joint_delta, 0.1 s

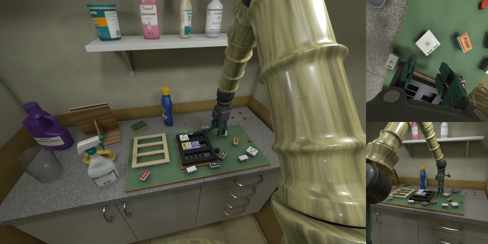R joints 138 4 -17 106 16 -35 56, 707 -393 98, -1 2 -100, -100 -10 1, 54. Torso joints 666. Base. Head -15 38. Camera 134 -23 658, 76 -21 -61, -27 -96 0

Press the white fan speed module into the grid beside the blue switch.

R472490451467568477647500 T501 B500500500
